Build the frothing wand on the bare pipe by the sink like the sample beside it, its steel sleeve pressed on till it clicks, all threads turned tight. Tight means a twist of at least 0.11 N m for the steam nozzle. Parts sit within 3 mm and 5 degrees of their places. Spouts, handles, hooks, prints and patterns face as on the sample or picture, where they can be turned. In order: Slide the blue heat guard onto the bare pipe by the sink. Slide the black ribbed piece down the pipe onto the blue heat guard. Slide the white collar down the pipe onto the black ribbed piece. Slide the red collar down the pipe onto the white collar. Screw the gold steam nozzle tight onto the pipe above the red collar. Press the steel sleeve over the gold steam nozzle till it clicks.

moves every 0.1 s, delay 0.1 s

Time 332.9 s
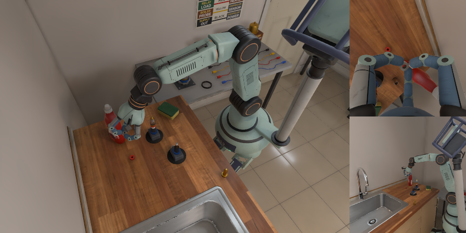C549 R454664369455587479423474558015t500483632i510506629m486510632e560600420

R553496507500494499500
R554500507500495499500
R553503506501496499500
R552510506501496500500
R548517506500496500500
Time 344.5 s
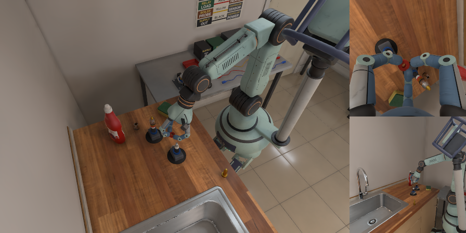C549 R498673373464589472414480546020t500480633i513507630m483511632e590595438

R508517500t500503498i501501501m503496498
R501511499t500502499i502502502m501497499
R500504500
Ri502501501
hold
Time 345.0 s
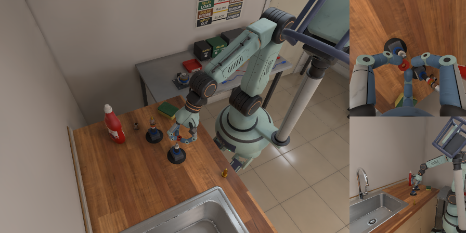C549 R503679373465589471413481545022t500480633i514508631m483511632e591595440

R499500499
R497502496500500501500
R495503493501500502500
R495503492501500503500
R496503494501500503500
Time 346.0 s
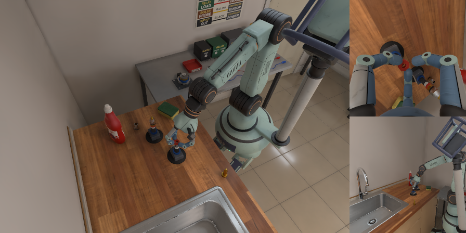C549 R501682370462588472414477545023t500480633i515509632m483511633e587595438

R500509501
R500510500
R500509500
R500506500
hold
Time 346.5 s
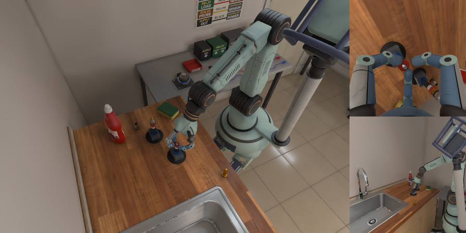C549 R501687370462588472414477545023t500480633i515509632m483511633e586595437

hold
hold
Rt500501499m501498499
R500500500500501500500t500501500m501500500
R500500500500502500500t500498500i502501500m498501500
R500499500500502500500t500496500i503502500m497502500
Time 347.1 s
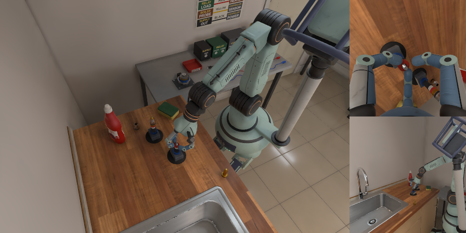C549 R501687370462588473414477545023t500480633i515509632m483511633e586595437

R500491500
R501481500501499500500t500498500i503502500m499500500
R504472499505491501500i503501501
R509468496510482502500i502501501m500499500
R519477491514473503500
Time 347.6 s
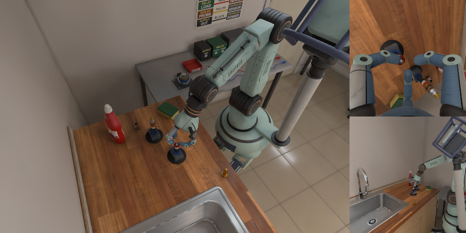C549 R502678370463589474411473537030t500476633i519511632m480512633e588595439

R527489488517465503500
R531499487518460503500
R531505486518459502500
R529509486518458501500
R527510487517456500500
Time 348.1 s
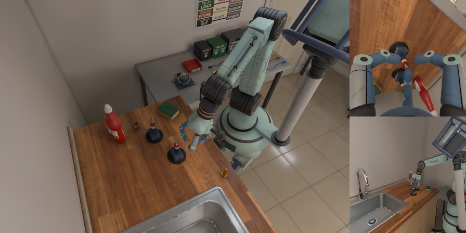C549 R517675364473594481413468463030t500476633i520511632m480512633e585595443

R527511488515455499500
R527511488513456499500
R527512488512455498500
R527512488512455497500
R529513487511455496500
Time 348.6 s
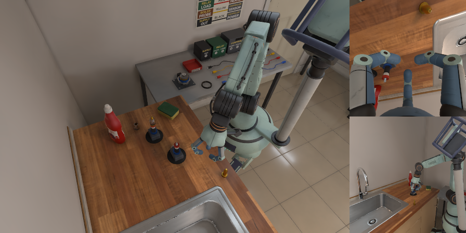C549 R533681357486599490474487404030t500476633i520511632m480512633e579595439

R530513486509455496500
R531514486507457495500
R530514487506461495500
R524512489504470496500
R517509493502482497500
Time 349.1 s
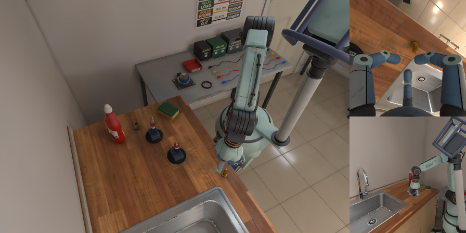C549 R550689350498600499553500415030t500476633i520511632m480512633e573596429

R509505496501491498500
hold
hold
hold
R499505501
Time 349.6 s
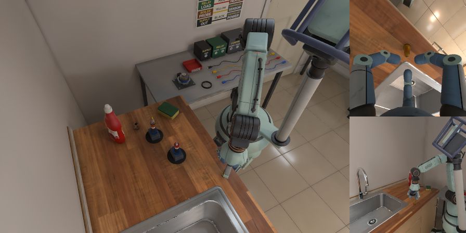C549 R552690349500600500559500419030t500476633i520511632m480512633e572596428

R499511501
R499513500
R499514500
R499516500
R499518500
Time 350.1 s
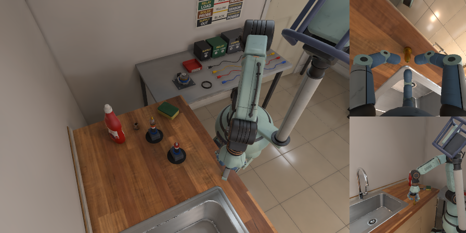C549 R552697349500600500559500419030t500476633i520511632m480512633e572596426

R500519500
R500518500
R500514500
R500508499
hold
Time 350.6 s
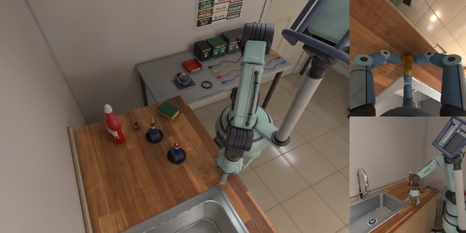C549 R552705349500600500559500419030t500476633i520511632m480512633e570597421

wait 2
Rt500506500i496498500m504497500
hold
Ri496498500m504497500
Rt500504500i496497500m504498500
Rt500503500i496497500m504498500
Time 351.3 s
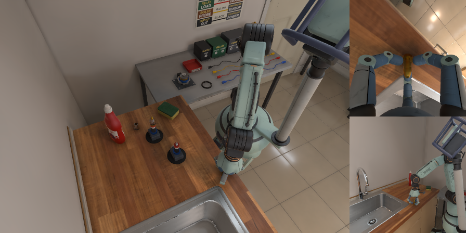C549 R552706349500600500559500419021t500482633i516510632m484509633e570597421

Rt500504500i496497500m505498500
Rt500504500i496498500m504497500
Rt500499500i498499500m504497500
Rt500500499m501499499
Rt500504497i494497496m505497496
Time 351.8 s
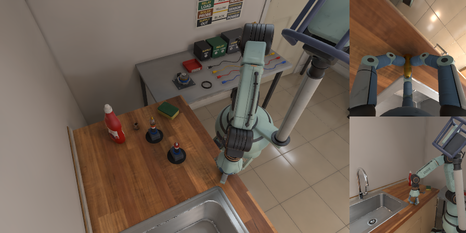C549 R552706349500600500559500419012t500485633i512507633m488507633e570597421

Rt500509495i490494492m509495492
Rt500510494i488493490m512494491
hold
hold
R500491500500499500500
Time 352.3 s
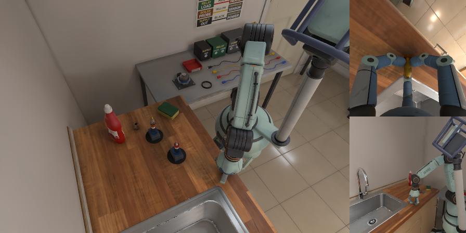C549 R552706349500600500559500419010t500487632i511506632m489506632e570597421

R499480501500497500500
R494468504500490500500
R486460507500482500500
R475459512500475500500
R467463516501471500500
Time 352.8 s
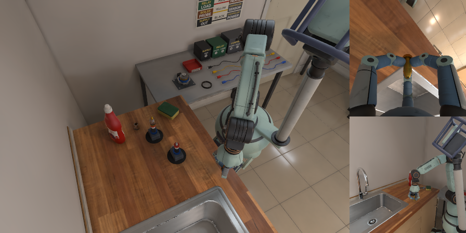C549 R549693351500600500571500429009t500487632i511506632m489506632e572596427

R462468517501468500500
R459471518501466500500
R458474520501465500500
R455476521500465501500
R455481520500467501500
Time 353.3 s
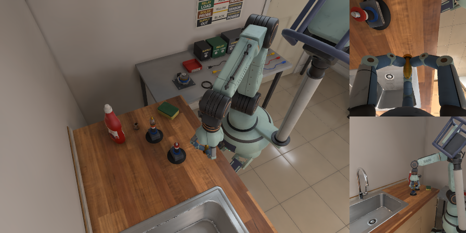C549 R528675360501600500598499482009t500487632i511506632m490506632e575595431

R455486520501469501500
R460497518501475501500
R469509514501481501500
R482516508501487501500
R493518502500493500500
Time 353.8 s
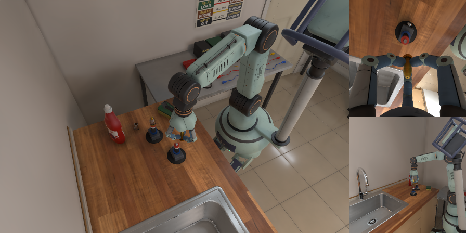C549 R506671370500600500595500533009t500487632i511506632m490506632e572596426

R499511500500497500500
hold
hold
R500500500500500501500
hold
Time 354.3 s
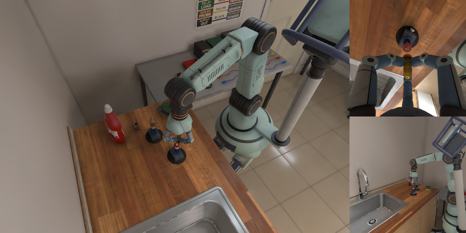C549 R505676371500600500592500539009t500487632i511506632m490506632e570597425

hold
R497503502
R495507503i489492491
R496508502
R497507501
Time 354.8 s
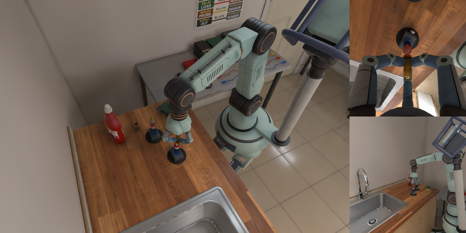C549 R504677371500600500592500539009t500487632i511506632m490506632e570597425

R498507501
R500506501
R500505500
R500504500
R500506500
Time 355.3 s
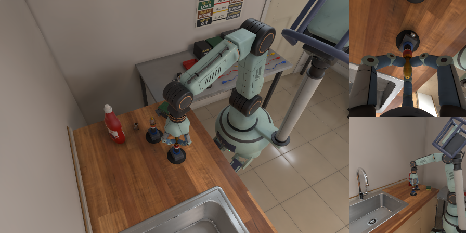C549 R503681372500600500592500539009t500487632i511506632m490506632e569597424

R500507500
hold
hold
R500501499500513500500
R500501499500528500500
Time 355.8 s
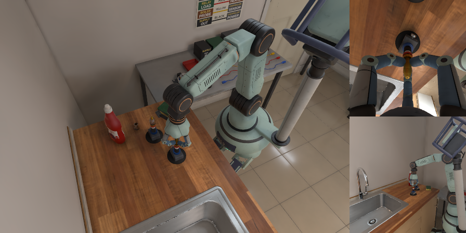C549 R503683372500600500592500539009t500487632i511506632m490506632e569597424

R500501500500540500500
R500501500500549500500
R500501500500553500500
R499501500500554500500
R499501500500553500500
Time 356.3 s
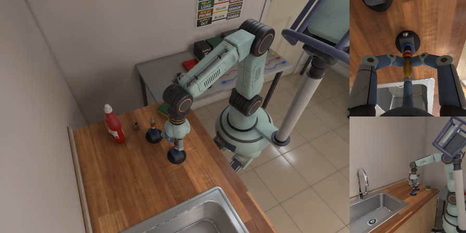C549 R503683372500600500594500465009t500487632i512506632m490506632e569597423

R499501500500554500500
R500501500499554500500
R500501500499553500500
R500501500500553500500
R500501500500553500500
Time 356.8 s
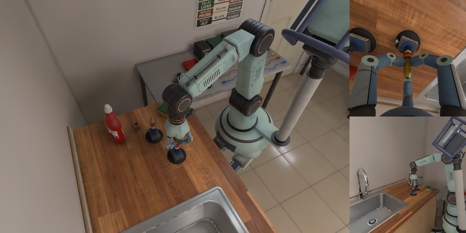C549 R502683372500600500521500402009t500487632i512506632m490506632e568597423

R500501501500553500500
R500501501500552500500
R500501500500553500500
R500501500499553500500
R500501501499553500500
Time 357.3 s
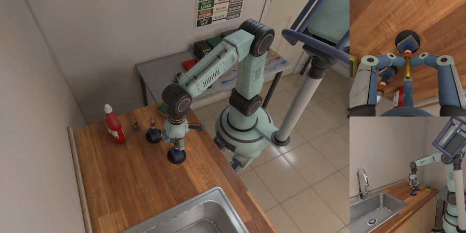C549 R502683372500600500429500430009t500487632i512506632m490506632e568597423

R501501501500554500500
R501501500500553500500
R501501500500553500500
R501501500500553500500
R501501500500552500500
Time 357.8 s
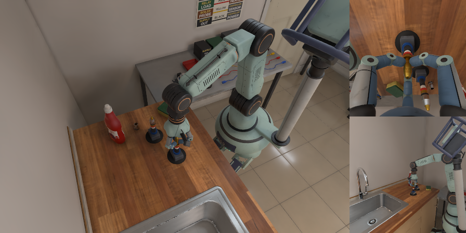C549 R502683372500600499403500522009t500487632i512506632m490506632e569597423

R501501500500552500500
R501501500500553500500
R501501500500553501500
R501501499500553501500
R501501499500553500500
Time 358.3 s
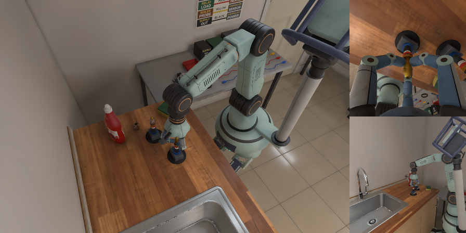C549 R503683372500600500465500594009t500487632i512506632m490506631e569597424

R500501499500552500500
R500501499500549500500
R500501499500542500500
R500501500500525500500t500507496i488493491m509493493
hold
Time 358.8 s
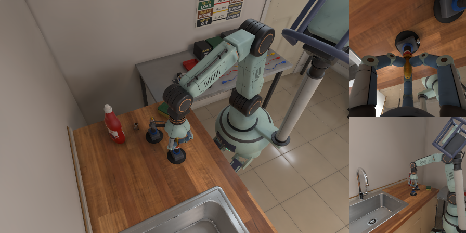C549 R503683372500600500554500584009t500487632i512506632m490507631e569597423

hold
hold
R500501500500498500500t500504498i493496496m505496497
R500501500500495500500t500501500i499500500m501500500
R500501500500486500500t500498500i502501500m498501500
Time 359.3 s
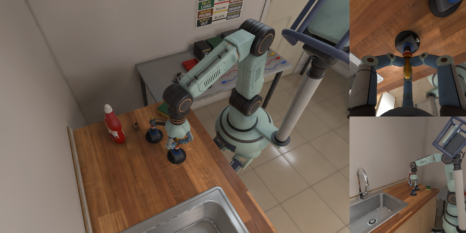C549 R503683372500600500559500581010t500486632i512506632m490506632e569597423

R500501500500474500500t500496500i503502500m497502500
R500501500500461500500
R500500500500451500500t500498500
R500500500500448500500m498501500
R499500501500447500500
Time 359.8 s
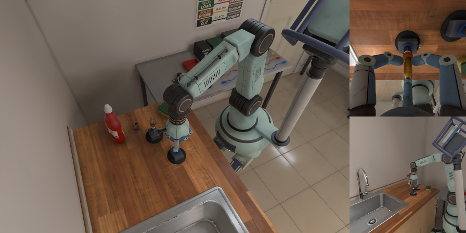C549 R503684372500600500498500600017t500482632i515508632m487508632e569597424

R499500501500446500500i501501500m498501500
R500500500500447500500
R500500500500447500500t500500501m499500501
R499500500500447500500
R499500500500447500500
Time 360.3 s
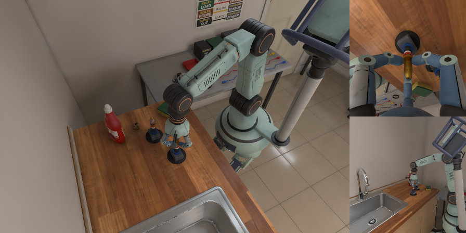C549 R503684372500600499415500552020t500482632i516509632m485509632e569597424

R499500499501447500500
R500500500501447500500
R500500500500446499500
R500500500500447499500
R499500499500446500500
